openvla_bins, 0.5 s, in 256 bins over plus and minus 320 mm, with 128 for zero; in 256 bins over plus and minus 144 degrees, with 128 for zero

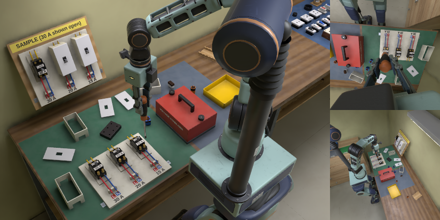R -74 -17 1206, 0 70 71, -53 60 -60, 32. Base. Camera 1920, 1 -70 -71

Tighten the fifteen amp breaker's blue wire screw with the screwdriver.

126 136 139 128 128 128 0 128 128 128
